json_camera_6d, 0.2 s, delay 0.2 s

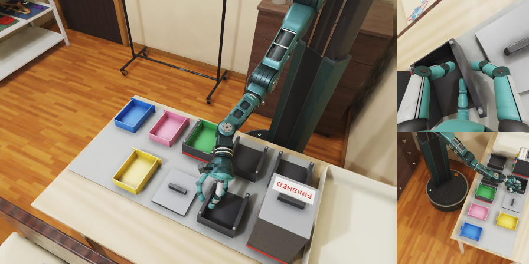R 40 234 933, -29 94 19, -17 -25 95, 37, tips 0 -27 152, 23 13 152, -23 13 153. Base. Camera 900, 1 -66 -76
{"arm": {"position": [0.040, 0.234, 0.933], "rotation": [-0.942, -0.242, -0.234, -0.172, -0.251, 0.953], "gripper": 0.037, "thumb": [0.000, -0.027, 0.152], "index": [0.023, 0.013, 0.152], "middle": [-0.023, 0.013, 0.153]}, "base": [0.000, 0.000, 0.000]}

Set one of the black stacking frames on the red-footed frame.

{"arm": {"position": [0.040, 0.235, 0.934], "rotation": [-0.942, -0.242, -0.234, -0.172, -0.251, 0.953], "gripper": 0.028, "thumb": [0.000, -0.023, 0.152], "index": [0.019, 0.011, 0.152], "middle": [-0.018, 0.010, 0.153]}, "base": [0.000, 0.000, -0.001]}
